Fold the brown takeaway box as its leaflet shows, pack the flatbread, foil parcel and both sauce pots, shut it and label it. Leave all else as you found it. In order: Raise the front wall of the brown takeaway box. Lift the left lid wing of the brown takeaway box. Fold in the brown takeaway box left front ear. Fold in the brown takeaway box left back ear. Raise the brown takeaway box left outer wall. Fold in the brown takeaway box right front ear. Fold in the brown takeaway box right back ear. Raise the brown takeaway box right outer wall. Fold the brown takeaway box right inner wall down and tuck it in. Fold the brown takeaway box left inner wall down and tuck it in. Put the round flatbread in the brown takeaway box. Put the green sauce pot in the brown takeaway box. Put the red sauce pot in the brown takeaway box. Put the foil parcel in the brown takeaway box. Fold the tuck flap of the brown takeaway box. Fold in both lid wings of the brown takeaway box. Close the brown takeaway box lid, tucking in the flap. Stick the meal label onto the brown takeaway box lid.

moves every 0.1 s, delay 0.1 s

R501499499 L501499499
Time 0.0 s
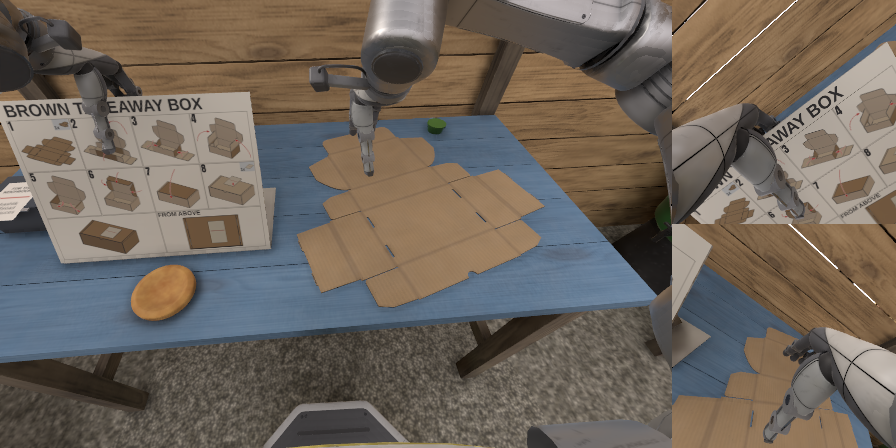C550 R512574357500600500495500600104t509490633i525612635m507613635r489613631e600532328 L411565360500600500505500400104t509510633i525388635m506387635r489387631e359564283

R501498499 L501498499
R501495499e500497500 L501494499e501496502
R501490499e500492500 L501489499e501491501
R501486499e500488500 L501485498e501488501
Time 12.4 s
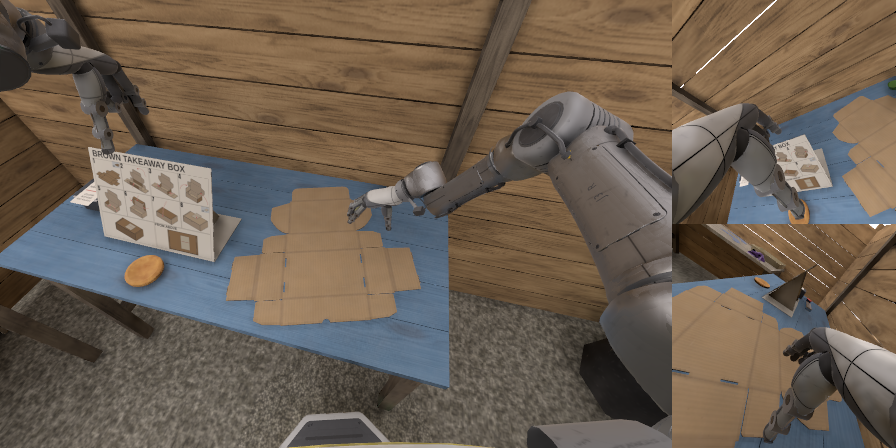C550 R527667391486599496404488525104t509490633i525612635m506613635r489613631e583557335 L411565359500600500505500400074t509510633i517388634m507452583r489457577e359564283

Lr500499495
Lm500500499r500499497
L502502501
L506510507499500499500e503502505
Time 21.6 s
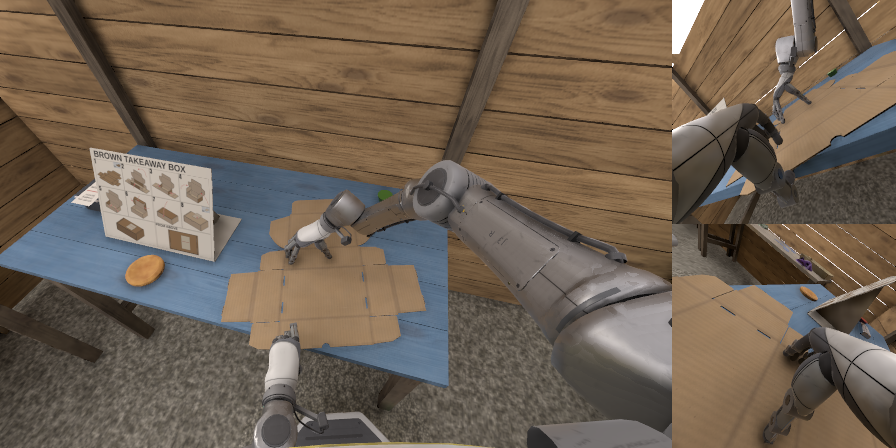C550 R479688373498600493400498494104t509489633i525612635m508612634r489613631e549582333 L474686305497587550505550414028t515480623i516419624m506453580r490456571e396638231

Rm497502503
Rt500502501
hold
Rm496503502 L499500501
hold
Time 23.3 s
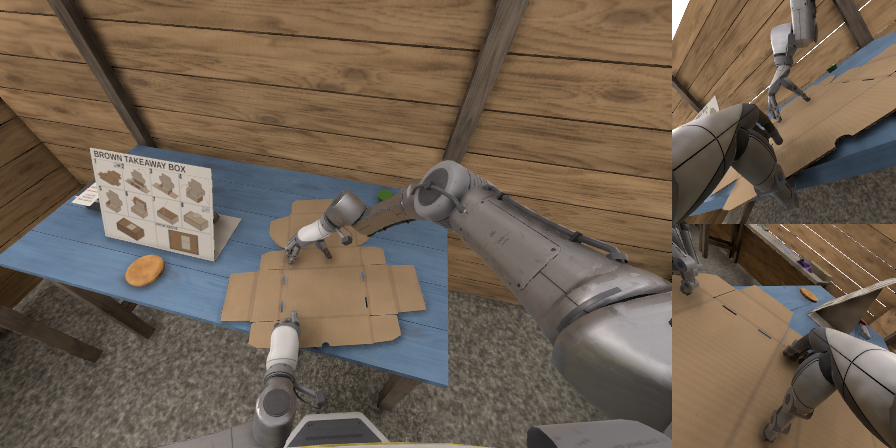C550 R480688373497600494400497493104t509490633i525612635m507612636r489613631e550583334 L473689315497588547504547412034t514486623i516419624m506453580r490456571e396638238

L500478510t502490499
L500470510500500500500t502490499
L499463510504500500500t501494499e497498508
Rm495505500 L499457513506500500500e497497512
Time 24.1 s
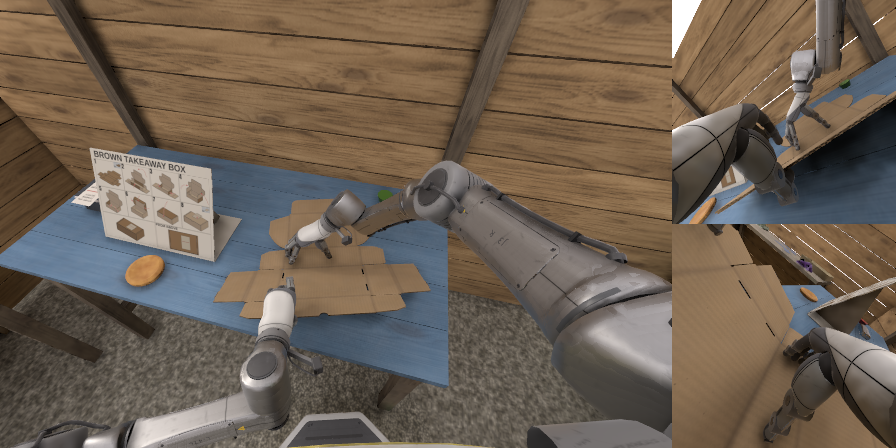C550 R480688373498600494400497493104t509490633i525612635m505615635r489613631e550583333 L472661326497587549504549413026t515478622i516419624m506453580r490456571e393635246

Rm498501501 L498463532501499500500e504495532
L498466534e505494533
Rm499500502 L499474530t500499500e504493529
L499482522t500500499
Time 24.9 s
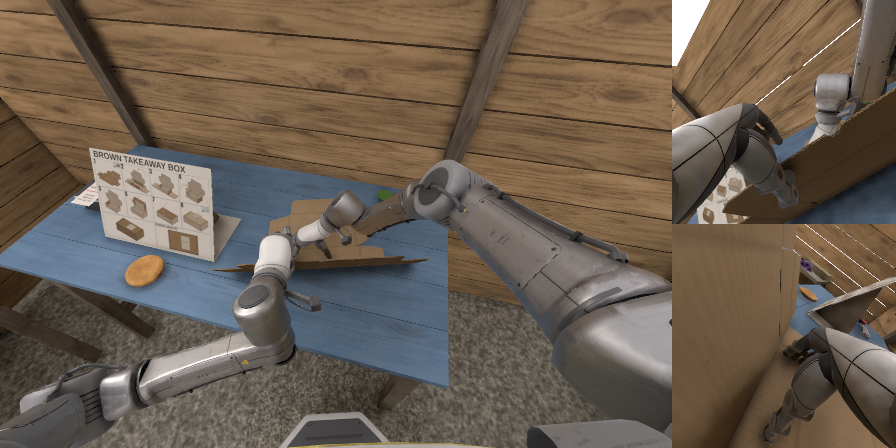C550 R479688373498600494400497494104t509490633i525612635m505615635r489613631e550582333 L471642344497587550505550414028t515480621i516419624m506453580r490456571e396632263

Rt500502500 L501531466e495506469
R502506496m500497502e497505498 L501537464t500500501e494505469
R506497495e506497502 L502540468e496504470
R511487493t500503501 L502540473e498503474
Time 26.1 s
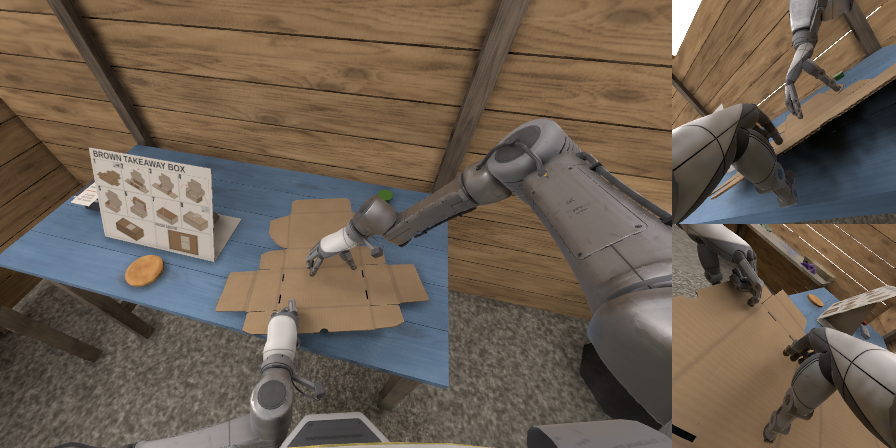C550 R499679355500600493400500495104t509490633i525612635m506613635r489613631e578567335 L473680317497586550505550414028t515480622i516419624m506453580r490456571e395637237

R503521494 L500501502497501499500
R501519497 L500500504497501500500
R501516498 L500496508495500500500
R501516498 L499491514492499499500
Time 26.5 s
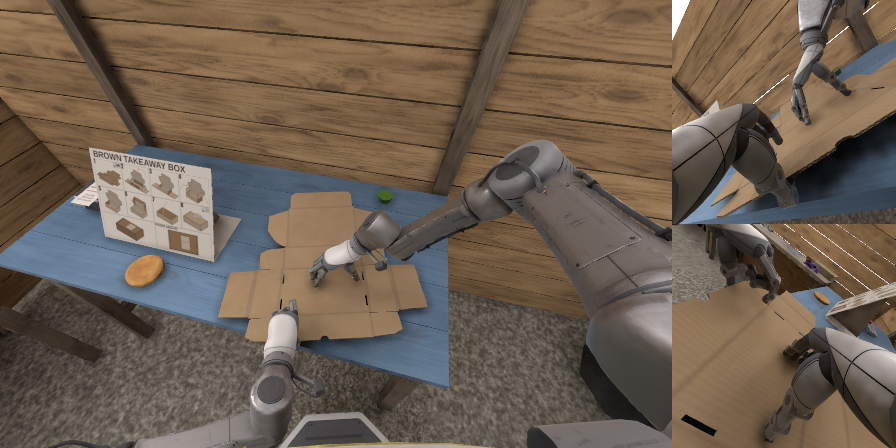C550 R501687352499600493400499495104t509490633i525613635m507613634r489613631e580575333 L473682318498588547504547412030t514482623i516419624m506453580r490456571e395637238

R501515498500500497500m499500502 L498487522488499499500t501496499e500498524
L499486528485500499500t501493499
L499490532484501499500t502491498
Rm500500503 L500494532484500499500t502490498
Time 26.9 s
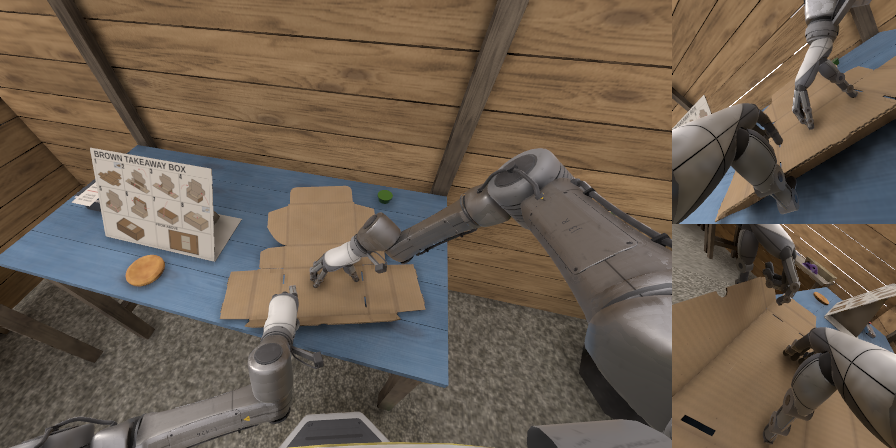C550 R500688353498600494400497495104t509489633i525613635m506613634r489613631e580577333 L472679327498595532505532406035t514486623i516419624m506453580r490456571e395636248

L499500531487500500500t502490498
Rm500500503 L499504529491500500500t502490498e505494530
Rt500501500m500500503 L499507525495500500500t502490498e504495523
L499508520t502490498e504497515
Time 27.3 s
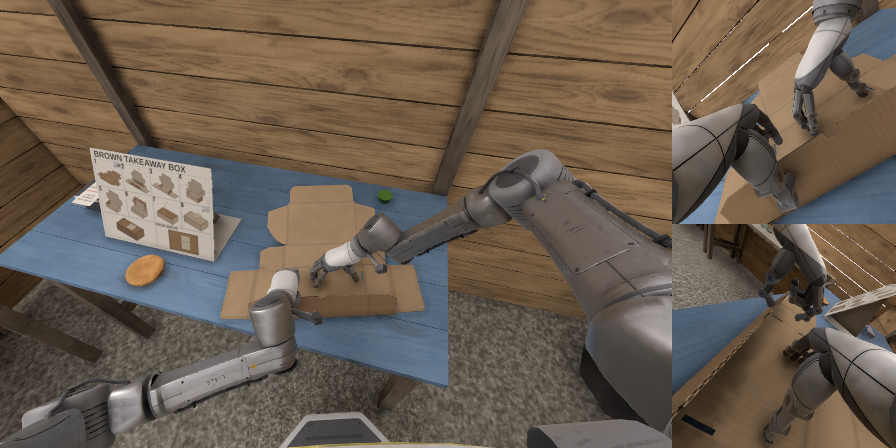C550 R500688352497600494400497495104t509489633i525613635m506613634r489613631e581578333 L472679338499599514505514401032t514484622i516419624m506453580r490456571e397634261

L498507512t502491499
Rt500501501m499500503 L498504507
Lt502490500
Lt502489500
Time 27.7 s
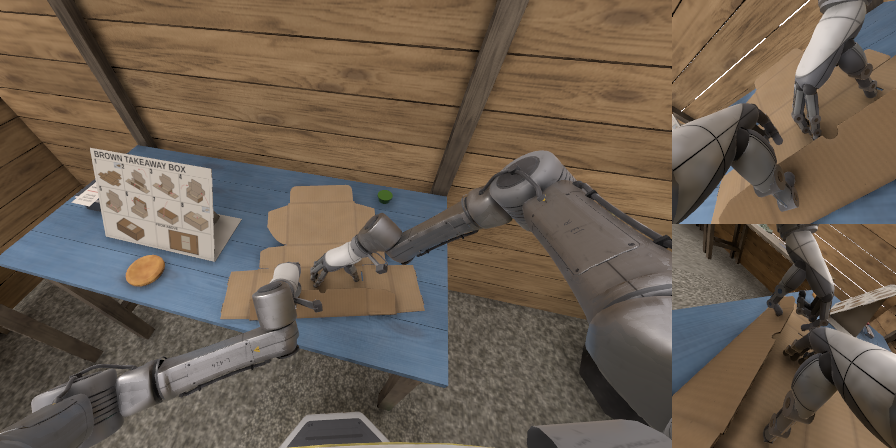C550 R500688353497600494400497495104t509490633i525613635m506613635r489613631e581578333 L472681343499599512505512401031t514483621i516419624m506453580r490456571e398634265

Rt500501500 Lt502488500
Rm500500502 Lt502487500
Lt502486500
hold
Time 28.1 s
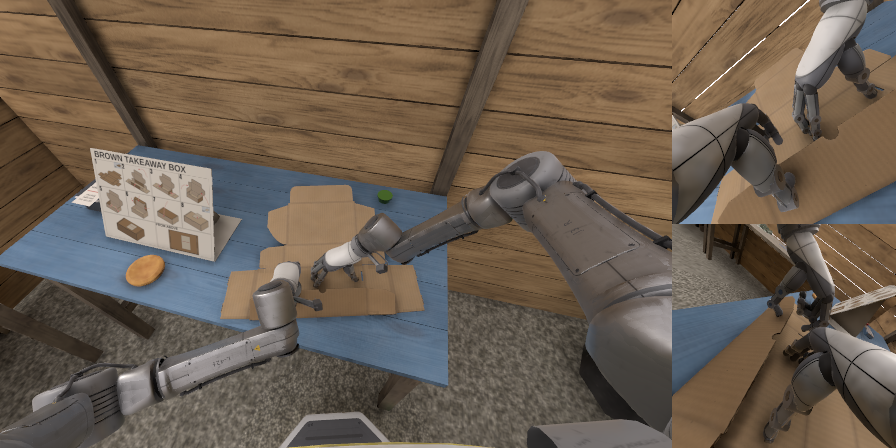C550 R500688353496600494400496495104t509491633i525613635m506613636r489613631e581578333 L472681344499599511505511401032t514483621i516419624m506453580r490456571e398634265

Lt502485500
Rm500500501
L498501499t503485500
Rt500499500 L498494484502500500500t503484500
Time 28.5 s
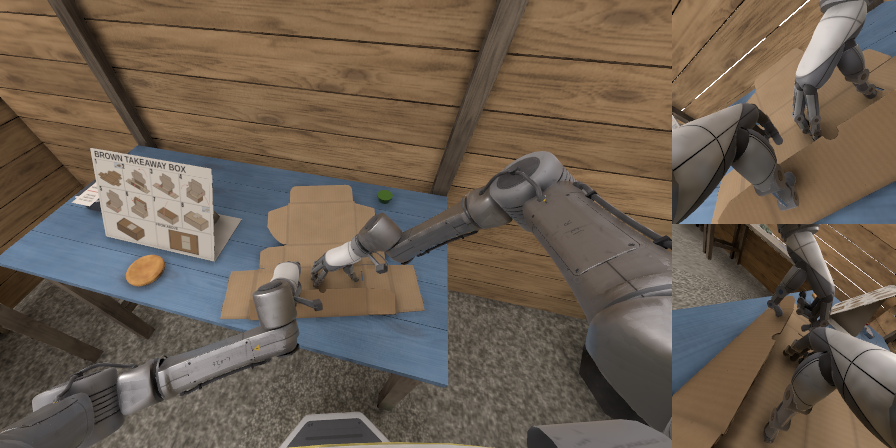C550 R500688353496600494400496495104t509491633i525613635m506613636r489613631e581578333 L472681344499599511505511401031t514482622i516419624m506453580r490456571e398634265

L497487471503501500500
L497483466502502500500t501493499e487499480
R501510497499500496500t500501500 L495479469500503501500t500499499e486496487
R501506497498502495500 L493468479499504501500t500503500e484492497
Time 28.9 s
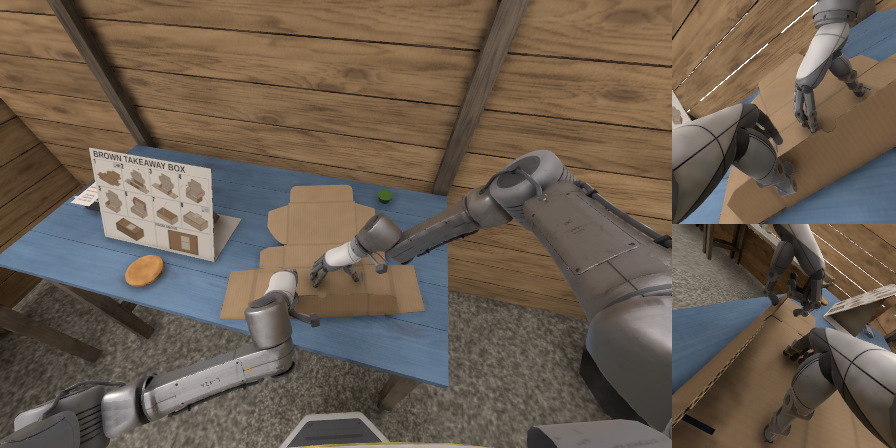C550 R500688352497600494400497495104t509489633i525613635m507613635r489613631e581578332 L471676333500599514503514401017t517468622i516419624m506453580r490456571e395634257

R501499496498506495500 L490460489498505500500t499506500e482487507
R501489495498511494500 L486458500497506500500t499508500e480482515
R501478495498515494500 L483461510497506501500t499509500e479478520
R500469495498517495500t500499500m500499499 L479472521497506501500
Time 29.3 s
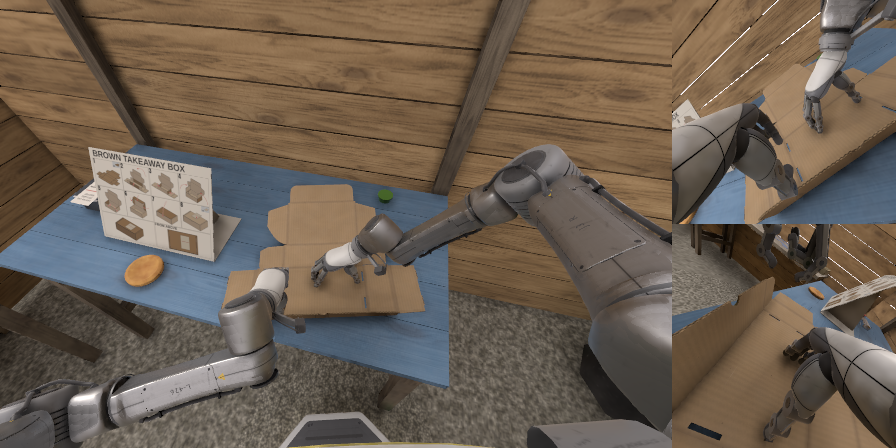C550 R501686350500600492400500505104t509490633i525613635m507614636r489613631e582574332 L467660327500599512496512401022t516473622i516419624m506453580r490456571e387628258

R501467494498518496500 L475483532497507501500
R501468494498518496500 L472490541498507501500t500502500
R502470493498518497500 L472494545498506501500e480468522
R504473489498518497500 L475498547498506500500e485470523
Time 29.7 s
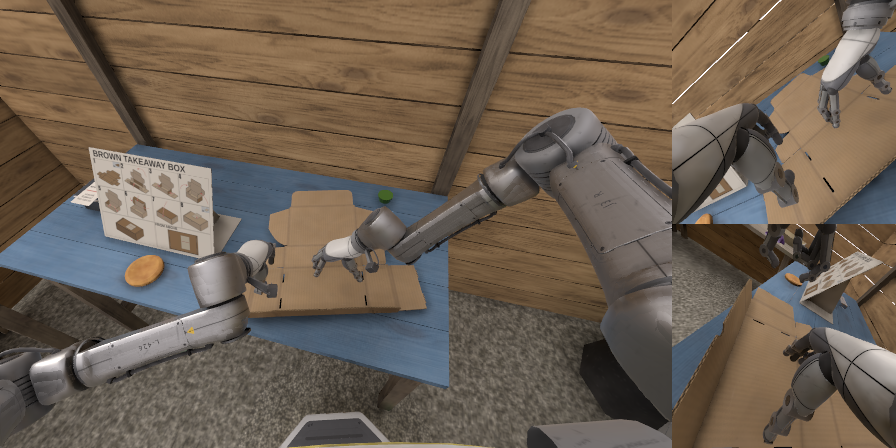C550 R502674349503599489404506528104t509489633i525613635m507612636r489613631e585560334 L458653338500600508487508401028t515479622i516419624m506453580r490456571e377617267

R506476483498518497500 L480501548498506500500
R508480478498518496500 L486505549498506500500
R509483475498518496500 L491508550498506501500
R510484474499518497500 L494510552499506501500
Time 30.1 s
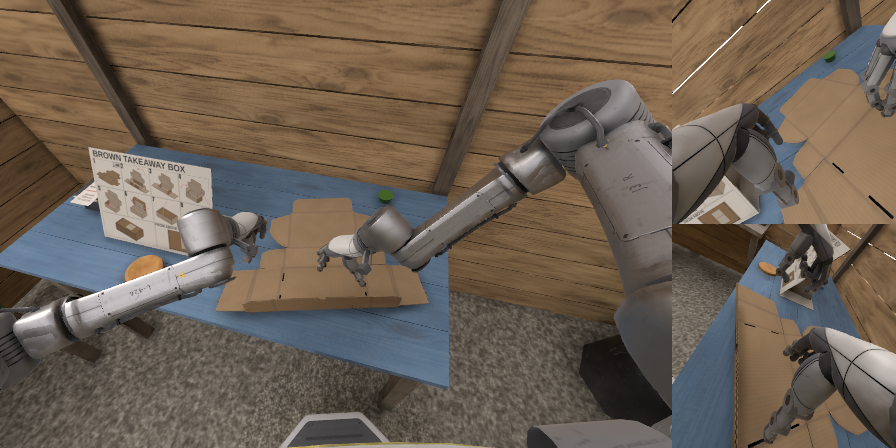C550 R504662341505599485418513556104t509489633i525613635m507612636r489613631e590552333 L448653361500600503477503403029t515480622i516419624m506453580r490456571e374606277

R509484474499518497500e506495498 L496512553499506500500
R510484474498518496500e501492500 L497513552499506500500e522489536
R509484473498518496500e498493501 L496513552498506501500
R509484474498517497500 L496512552499506501500
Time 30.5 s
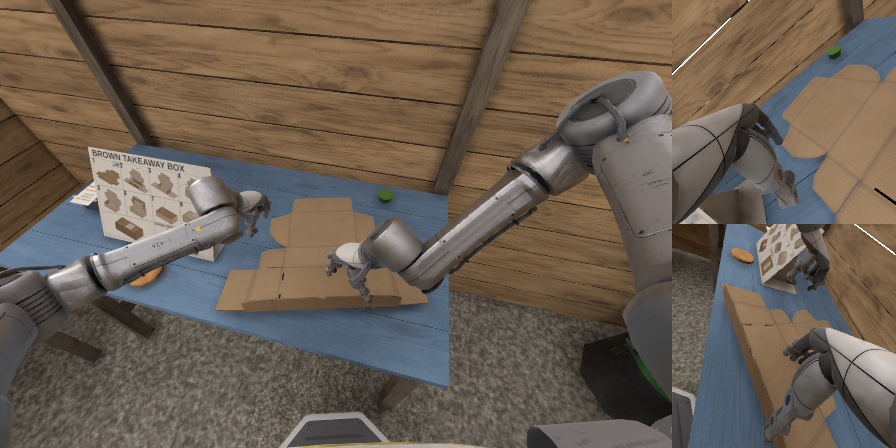C550 R508655330505598481438517576104t509489633i525613635m507612636r489613631e593549332 L445658384499600499468499405029t515480622i516419624m506453580r490456571e381600292

R509490475498516497500 L497512550499506501500
R507500480498513497500 L497511546499506501500
R505514485499509498500 L498509538499505501500
R503528492499505498500e493528500 L499506524
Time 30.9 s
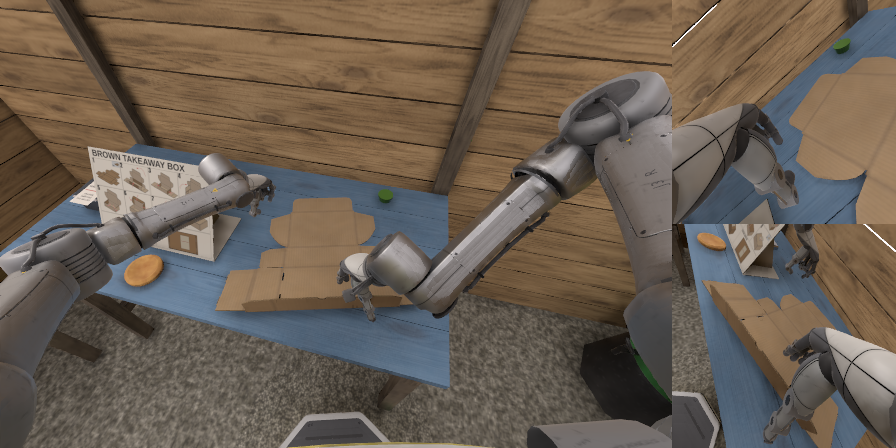C550 R511650320503597478459522589104t509489633i525613635m507612636r489613631e593551332 L443663406499600496459495409029t515480622i516419624m506453580r490456571e395594308

R501539496e493532499 L500503511501501501500
R500543498500500500500e493534497 L499504502
R500543498e496535495 L500508499
R500540499e497532494 L501516499
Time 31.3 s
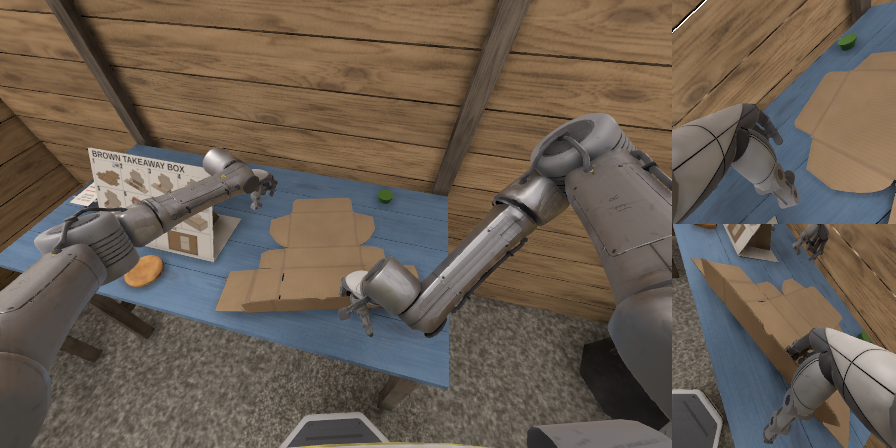C550 R512666318504597477463523590104t509489633i525613635m507612636r489613631e591565331 L442666413498600495457495410029t515480622i516419624m506453580r490456571e402593312

R500534499e497527494 L501524498
R500527499e497521495 L501529497
R501521499e498517495 L500530494
R501514499e500512496 L501524489
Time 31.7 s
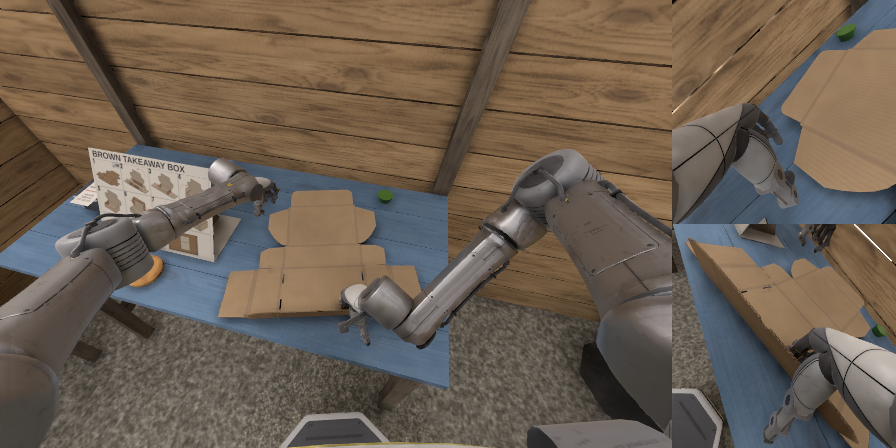C550 R512682318504597477463523590104t509489633i525613635m507612636r489613631e589577329 L442676414498600495457495410029t515480622i516419624m506453580r490456571e408597313

R501509499e499507498 L501515484
R501508498 L500504481
Rm500504501 L501491482
R502507497 L500479483501501499500
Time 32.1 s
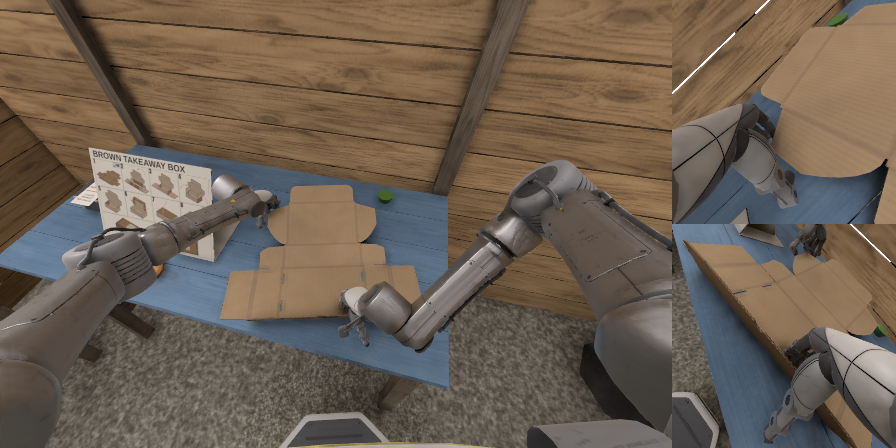C550 R512685319503598480463520591104t509489633i525613635m506610634r489613631e589580328 L442683408498600496457495410029t515480622i516419624m506453580r490456571e406601310

Rm501506502 L501470481
L501463476502502499500
R502506497m501508502 L503458470503503498500i501504499e463488481
Rm501509501 L503459464504503497500i501505499
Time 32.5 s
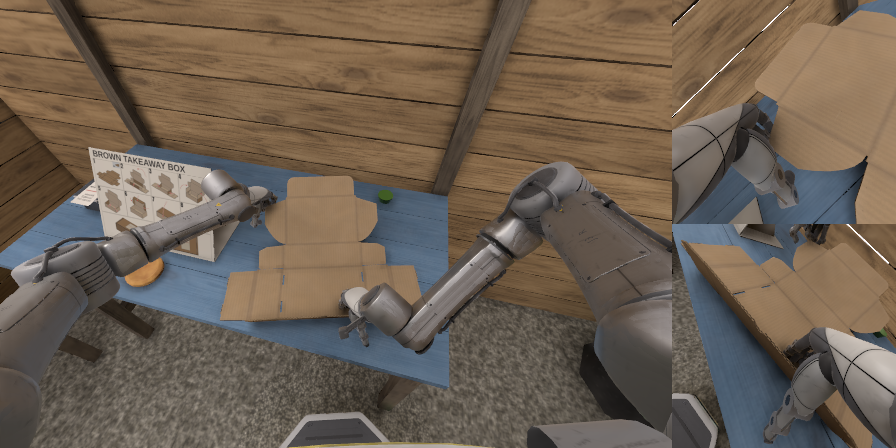C550 R512685319503598481463519591104t509490633i525613635m506608635r489613631e590581328 L442670401499600499456498410030t515480622i516415624m507453580r490456571e392600302

Rm501510501 L502463460504502497500
Rm501510501 L502469456503502498500i501505500
R502507498m501511501 L503474452502502498500
Rm501511500 L503480449501502498500
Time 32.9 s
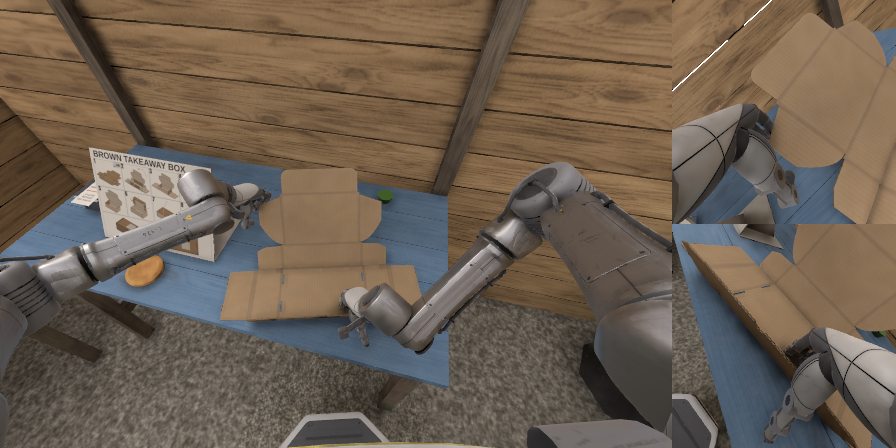C550 R512685319503598481463519591104t509490633i525613635m506609635r489613631e589581328 L443654385502600506454506411029t515480622i516417623m507453580r490456571e376597290

Rm501512500 L502487447500502499500
Rm501513500 L502494446500504500500
Rm501514500 L502501446499506500500i500504499
L501510447498507500500e483495470
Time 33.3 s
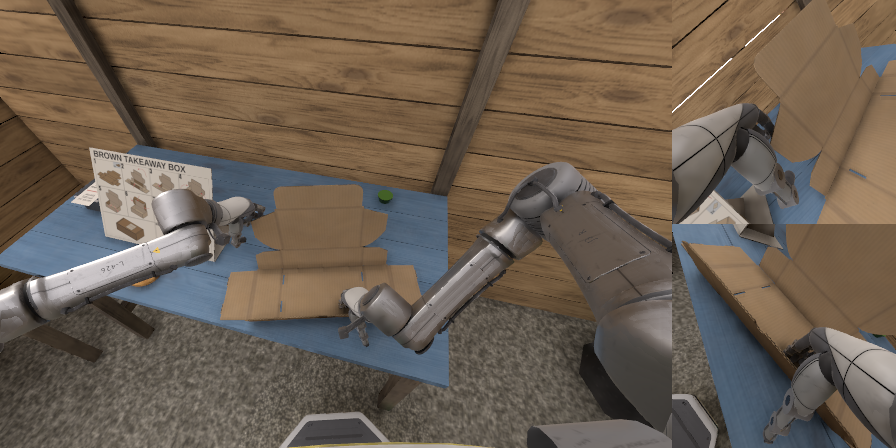C550 R512685320503598481463519591104t509490633i525613635m506609636r489613631e589581329 L444646363504599509452510413029t515480622i517418623m507453579r490456571e366596276

Rm502515499 L500519450497509501500i500503500m500500501
L501529455495510503500
Rm502515498 L501534462493510504500
Rm502516498 L501535469492509505500
